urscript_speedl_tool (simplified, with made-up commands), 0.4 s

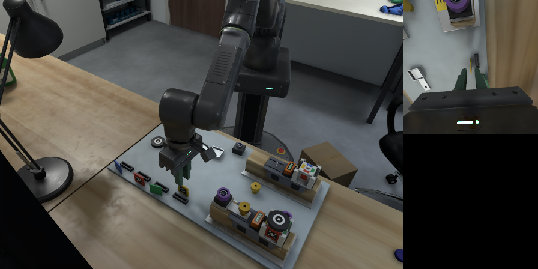R -41 595 504, 0 100 0, -61 0 -79, 18. Base. Camera 1425, 1 66 75, 100 -2 0

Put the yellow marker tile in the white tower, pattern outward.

speedl(in_tool([0.004, -0.002, 0.000, 0.00, 0.00, 0.00]), a=5)
rq_move(213)
set_base([0.000, 0.000, 0.000])
